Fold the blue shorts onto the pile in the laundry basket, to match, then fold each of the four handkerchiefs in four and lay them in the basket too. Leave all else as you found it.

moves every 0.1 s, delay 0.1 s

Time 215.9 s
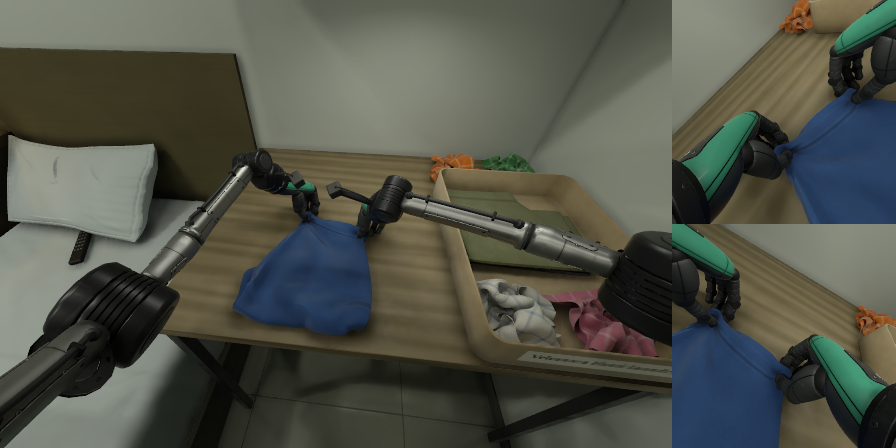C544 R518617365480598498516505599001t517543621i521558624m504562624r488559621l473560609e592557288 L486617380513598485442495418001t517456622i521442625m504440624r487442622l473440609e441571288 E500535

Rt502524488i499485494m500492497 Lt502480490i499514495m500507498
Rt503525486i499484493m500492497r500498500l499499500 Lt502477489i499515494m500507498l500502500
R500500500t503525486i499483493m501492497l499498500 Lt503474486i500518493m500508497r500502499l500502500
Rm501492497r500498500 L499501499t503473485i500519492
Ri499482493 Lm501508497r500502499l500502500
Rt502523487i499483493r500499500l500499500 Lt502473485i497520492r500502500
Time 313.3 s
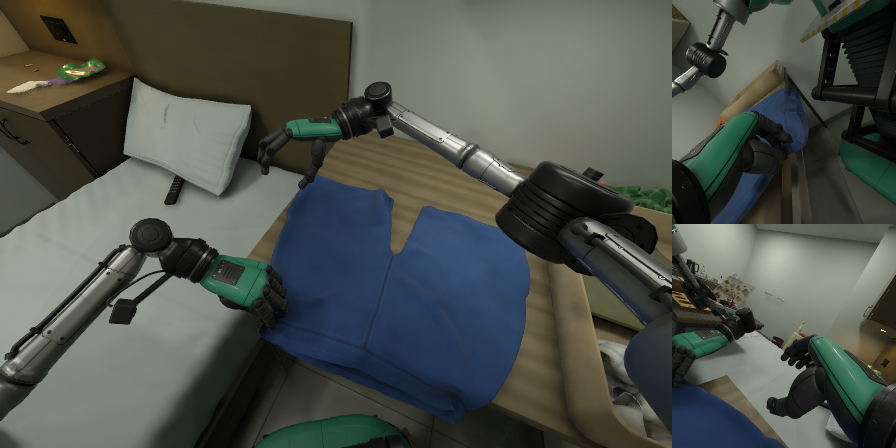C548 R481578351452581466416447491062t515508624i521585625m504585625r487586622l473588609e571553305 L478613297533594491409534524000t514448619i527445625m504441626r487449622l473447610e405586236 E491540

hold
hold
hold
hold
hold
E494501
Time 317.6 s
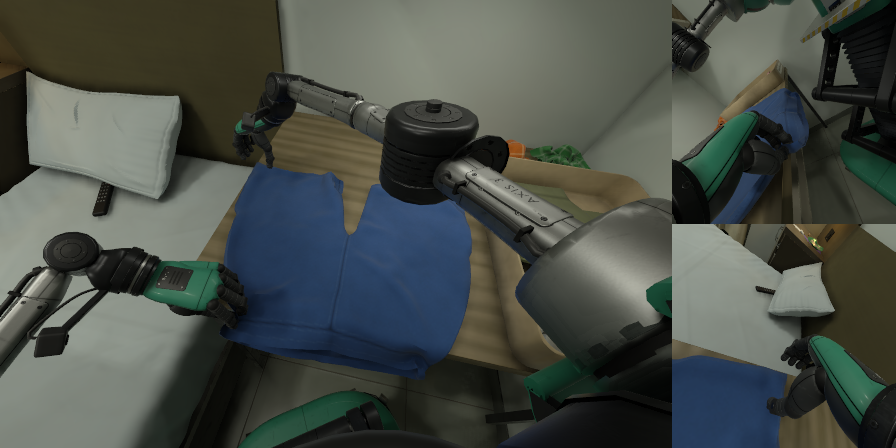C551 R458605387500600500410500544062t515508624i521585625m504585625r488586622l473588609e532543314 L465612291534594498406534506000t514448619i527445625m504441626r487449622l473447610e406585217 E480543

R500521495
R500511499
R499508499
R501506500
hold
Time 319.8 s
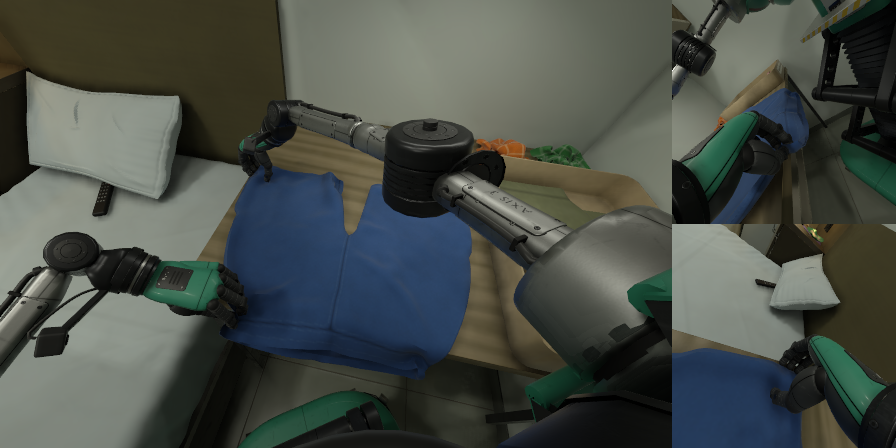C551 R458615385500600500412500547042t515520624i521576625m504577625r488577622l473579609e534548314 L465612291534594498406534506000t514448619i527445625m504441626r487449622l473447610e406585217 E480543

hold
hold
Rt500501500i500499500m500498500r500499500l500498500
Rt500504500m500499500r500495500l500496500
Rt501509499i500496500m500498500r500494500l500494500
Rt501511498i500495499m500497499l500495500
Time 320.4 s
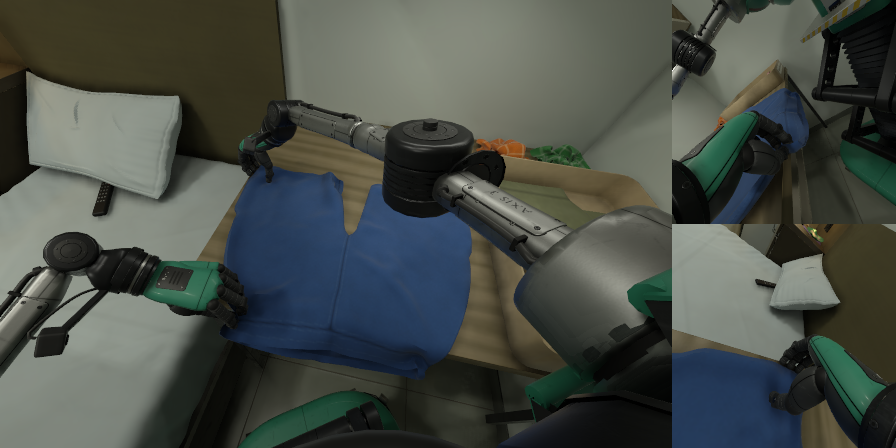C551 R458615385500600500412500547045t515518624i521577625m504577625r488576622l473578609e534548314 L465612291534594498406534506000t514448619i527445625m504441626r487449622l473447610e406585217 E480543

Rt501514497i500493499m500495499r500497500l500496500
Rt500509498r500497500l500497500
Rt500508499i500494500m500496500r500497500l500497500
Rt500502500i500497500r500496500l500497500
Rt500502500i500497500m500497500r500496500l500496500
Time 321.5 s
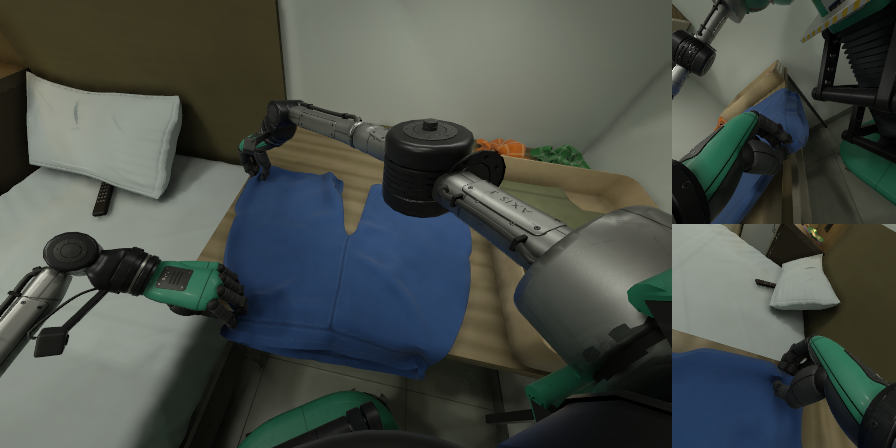C551 R458615385500600500412500547018t516534623i521566625m504568625r488565622l473567609e534548314 L465612291534594498406534506000t514448619i527445625m504441626r487449622l473447610e406585217 E480543

Rt500509497i500494499m500496499r500497500l500497500
Rt501514495i500492498m500494499
Rt501510496r500498500l500498500
Rt502515494i500491497m501494499r500498500l500498500
Ri499490497m501495498r500497500l500497500
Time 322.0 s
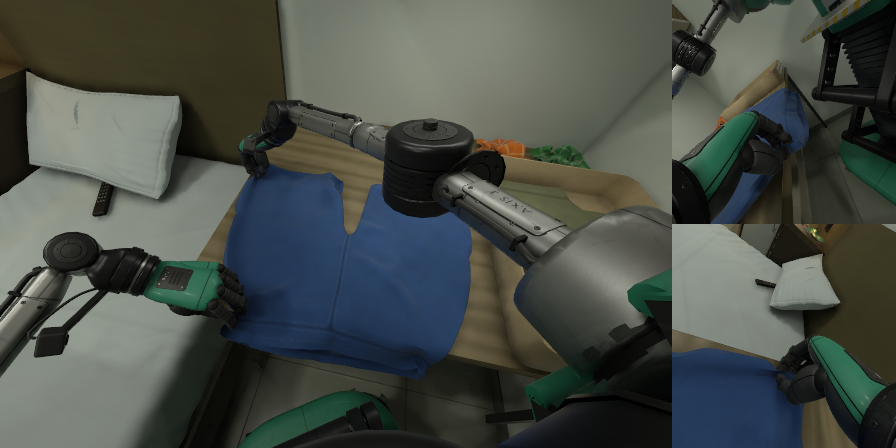C551 R458615385500600500412500547001t517544620i521559623m504561624r488561622l473563609e534548314 L465612291534594498406534506000t514448619i527445625m504441626r487449622l473447610e406585217 E480543

Rt502519490i499487495m501493497
Rt502520490i499486495m500494498r500497500l500497500
Rt503521488i500484494m500494498
Rt503522488m500494498
Rt503522488i499483494m500493498r500498499l500498500
Rt503522488
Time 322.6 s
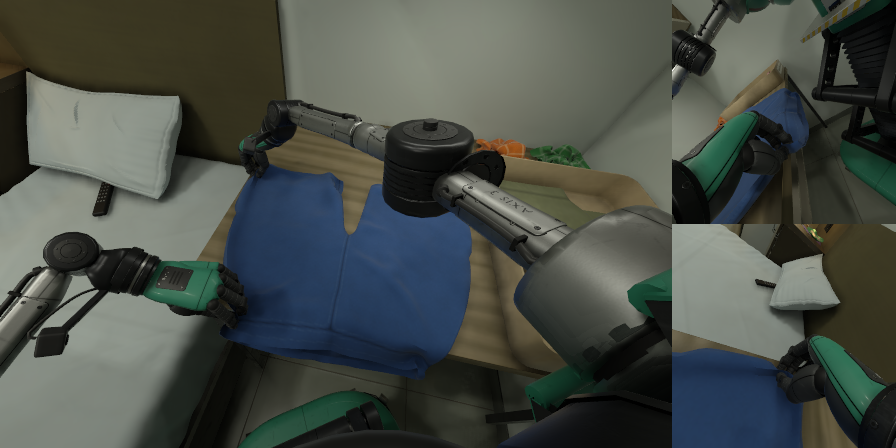C551 R458615385500600500412500547000t517546620i522559625m504558624r488557622l473558609e534548314 L465612291534594498406534506000t514448619i527445625m504441626r487449622l473447610e406585217 E480543

Rt503523488i498482493m500492497r500498500
Rt503524487i499481493m500492497r500498500l500498500
R501496500i499481492
R502490500i498480492m501491497r500498500
R503484500t503524486r500498500l500499500
R503481500m501491496
R503481500t504525486i501479492e510487505
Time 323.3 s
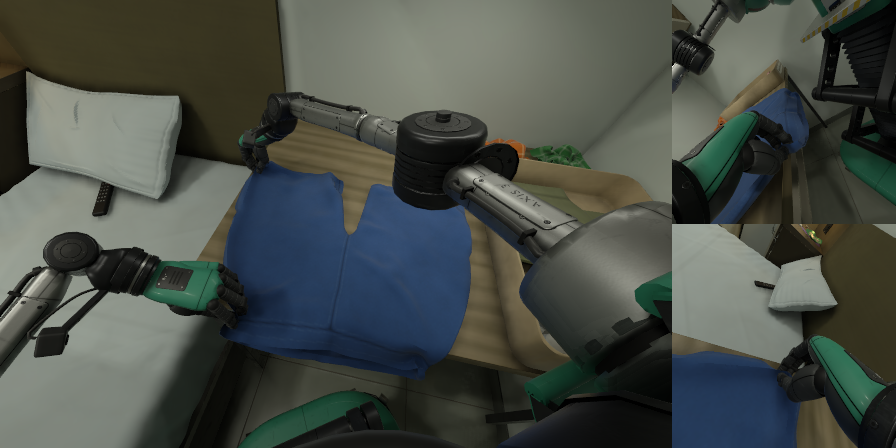C551 R459610385500600500412500548000t515547620i518559625m504557625r488554622l473556609e537546315 L465612291534594498406534506000t514448619i527445625m504441626r487449622l473447610e406585217 E480543

R503482500l500499500
R502485500
R501492500i503479491m501491496r500499500
hold
hold
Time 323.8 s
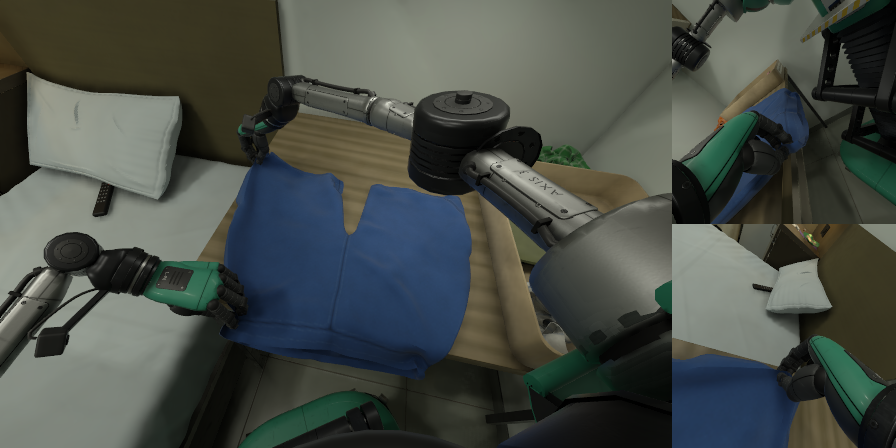C551 R460604385500600500412500548000t517547621i522559626m504558625r488553622l473555609e541541317 L465612291534594498406534506000t514448619i527445625m504441626r487449622l473447610e406585217 E480543

Rm500489495l499499500
Ri493481492
Rt503523487i492482492
Rr500499500
Ri494482492
Ri498480491l500499500
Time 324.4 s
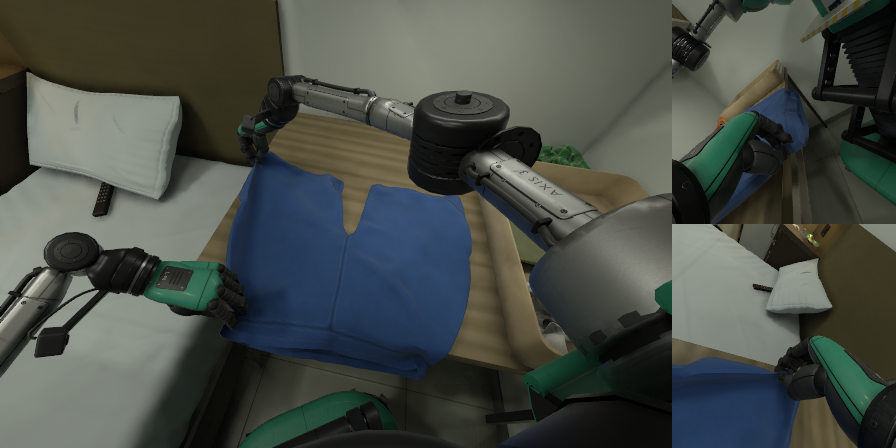C551 R460604385500600500412500547000t513550619i521557625m503558626r488552622l472554609e541541317 L465612291534594498406534506000t514448619i527445625m504441626r487449622l473447610e406585217 E480543

Rt507523487i498479491
Rm501488494
hold
Rm502487494r500499500
hold
hold
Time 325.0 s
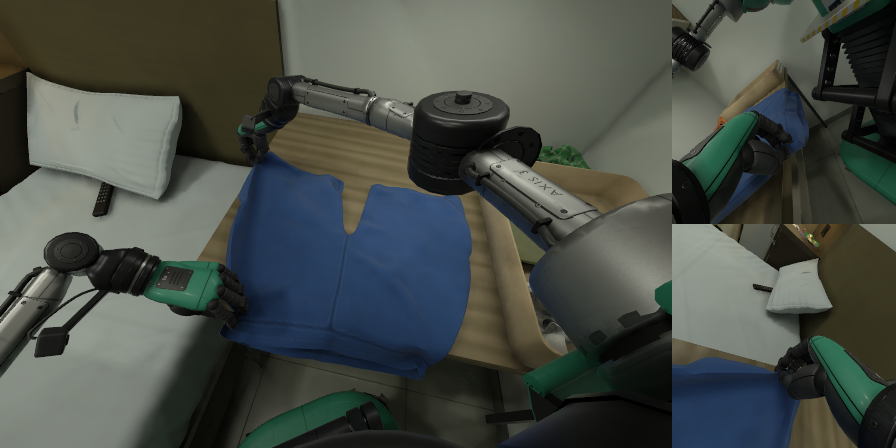C551 R460604385500600500412500547000t513550620i523558626m503559626r488551622l472553609e541541317 L465612291534594498406534506000t514448619i527445625m504441626r487449622l473447610e406585217 E480543

hold
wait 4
R509488497 L504480499
R518476494500499500500 L508461499500500501500
R522467495 L511460498500499502500
R520466496500498500500 L513471497500499502500
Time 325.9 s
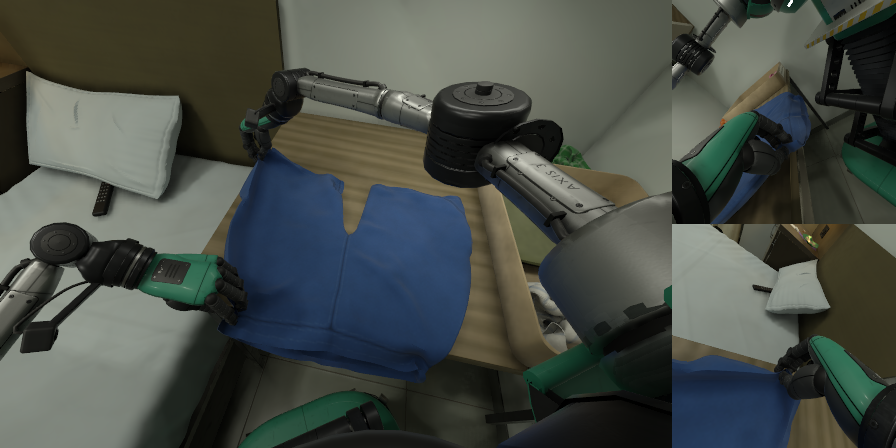C551 R463599384500600500412500547000t514550620i524557626m504559626r488551622l472553609e548538319 L467604291534594498406534506000t514448619i527445625m504441626r487449622l473447610e405584219 E480543

R520466496 L514476497500499501500
R521467496499498500500e527483500 L516478498500499501500
R525468496499498500500e527483499 L518479498500499502500
R528470495499497500500 L521479497500499502500
R531472495500497500500 L522481496500499502500
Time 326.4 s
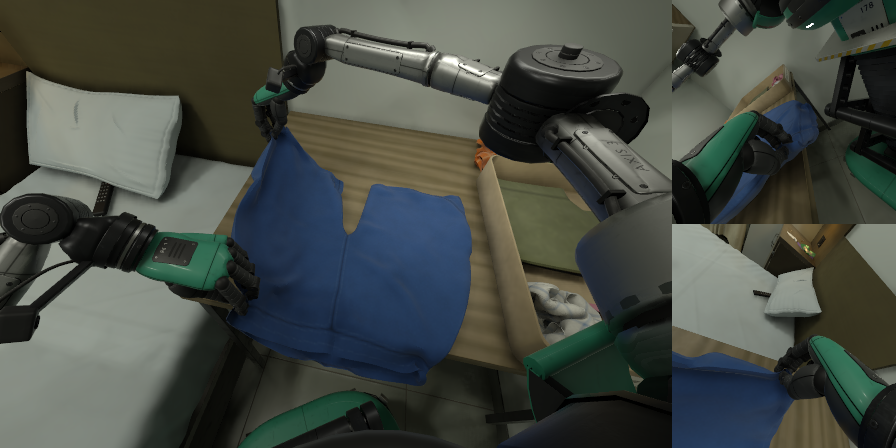C551 R475582382500600500410500544000t514550620i524557626m504559626r488551622l472553609e563529320 L474591289530595499405530504000t514448619i527445625m504441626r487449622l473447610e405583224 E480543

R533474494500497500500 L524483495500499503500
R535477494499497500500 L525484496500498503500
R537479494499496500500 L527485496500498503500
R539482493499496500500e531494490 L528487495500499503500
R540484493499496500500 L529488495501499503500
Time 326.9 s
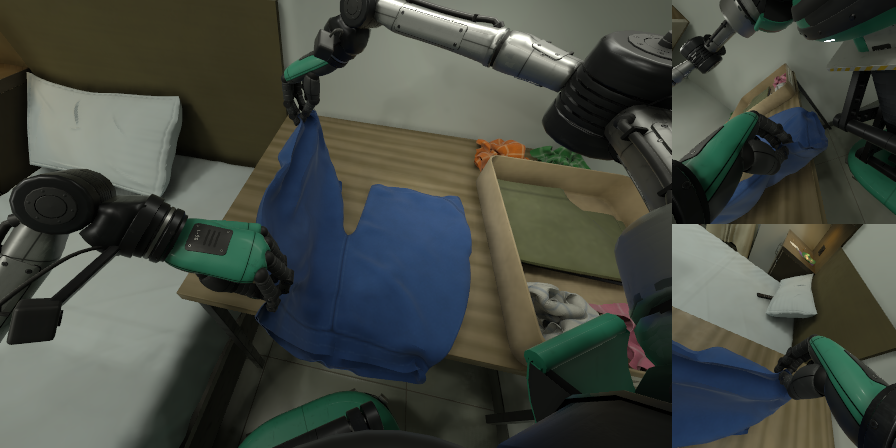C551 R492569379500600501408500539000t514550620i524557626m504559626r488551622l472553609e579526317 L487583287525597499403525501000t514448619i527445625m504441626r487449622l473447610e408583233 E480543

R542487493500496500500 L530490495501498503500
R543489492500496500500 L531492495500498503500
R544492492499496500500 L532494495500498503500
R544496492499496499500 L532495495500498503500
R544499492499496499500e525501483 L532497495500498503500
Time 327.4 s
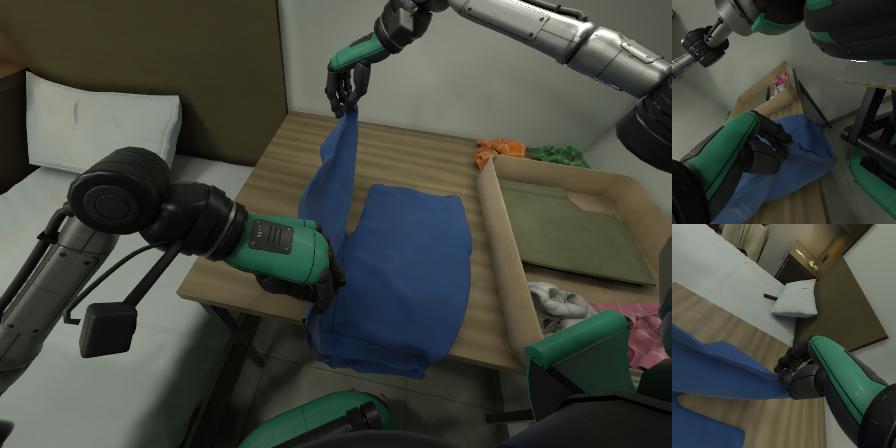C551 R514563376499600501405499533000t514550620i524557626m504559626r488551622l472553609e595525309 L503578285519598500402519498000t514448619i527445625m504441626r487449622l473447610e416582245 E480543

R541501493499496500500e522500484 L529500495500498503500
R526501495 L518500496
L506500498
R499498500500500499500
hold
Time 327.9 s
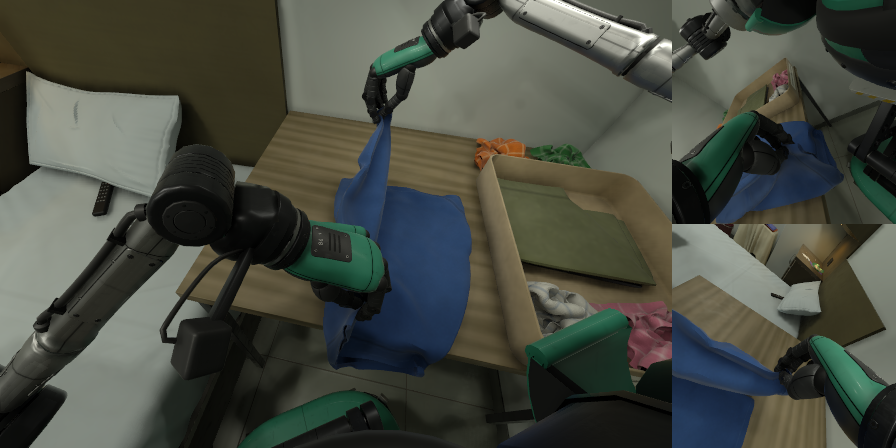C551 R530563373499600500404499528000t514550620i524557626m504559626r488551622l472553609e604526303 L514578283514599500401514496000t514448619i527445625m504441626r487449622l473447610e423581252 E480543

R500499500
hold
hold
hold
hold
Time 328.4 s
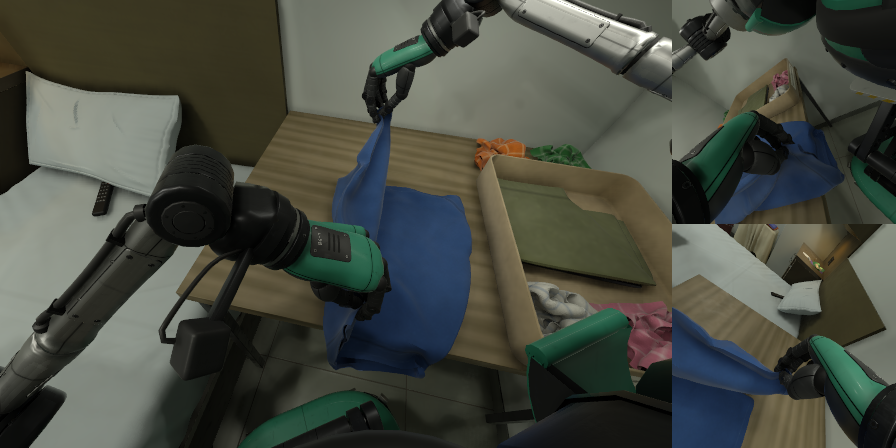C551 R530563373500600500404500528000t514550620i524557626m504559626r488551622l472553609e604526303 L514578283515599500401515496000t514448619i527445625m504441626r487449622l473447610e423582252 E480543

hold
hold
hold
hold
R517503497500498500500 L513502498500499502500
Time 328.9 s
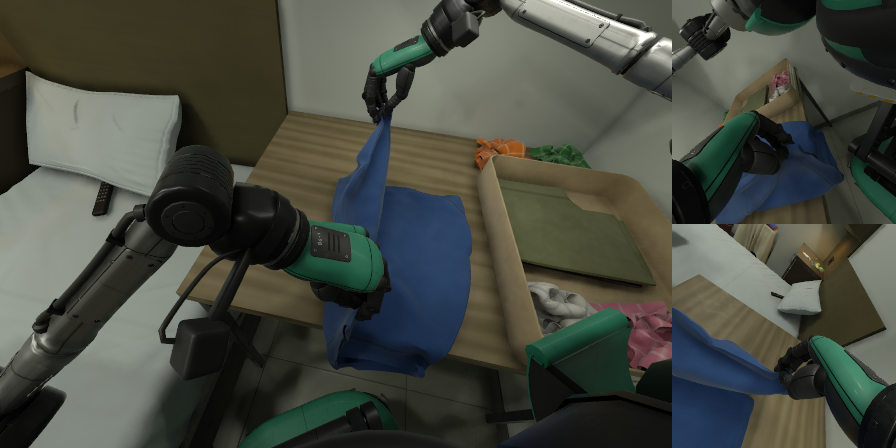C551 R530563373500600500404500528000t514550620i524557626m504559626r488551622l472553609e604526303 L514578283515599500401515496000t514448619i527445625m504441626r487449622l473447610e423582252 E480543

R535507494500497500500 L526504496500498503500
R544510492500497501500 L532505494500498504500
R542513492500496500500 L531507494500498503500
R539515493500496500500 L529509495500498503500
R536518494500497500500 L527511496500499503500
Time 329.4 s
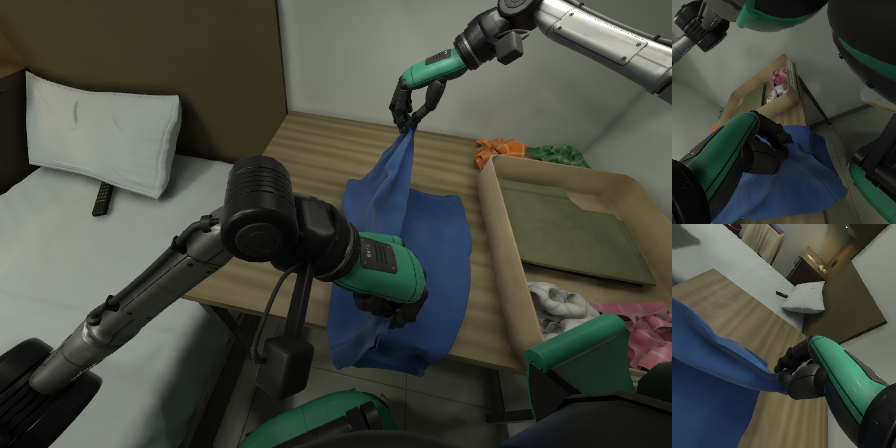C551 R545567370500600500403500523000t514551620i524557626m504559626r488551622l472553609e612528296 L525580281510600500401510494000t514448619i527445625m504441626r487449622l473447610e431581257 E480543

R535520494499497500500 L526513496500499503500
R534523493499497499500 L525515495500498502500
R532525494500497499500 L523516496501498502500
R529526495500497500500 L521517496500499502500
R525528495500498500500 L519518496500499502500e510499502
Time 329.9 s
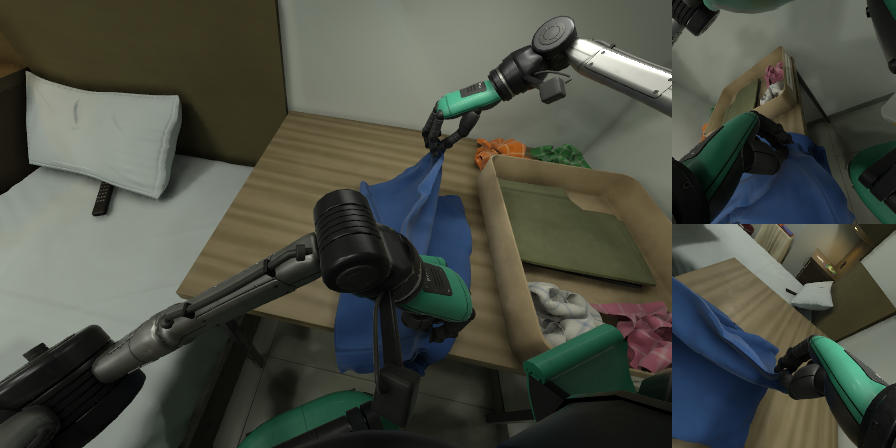C551 R564579367500600500402500518000t514551620i524557626m504559626r488551622l472553609e618531288 L539588279504600500401504491000t514448619i527445625m504441626r487449622l473447610e442581260 E480543

R523530495500498499500 L517519497e504494505
R520532496500498499500 L515520497500499501500e500491508
R517533497 L512522497e500491508
R515534498500499500500 L510523498500500501500e498491507
R512535498500499500500 L508523499e498492506
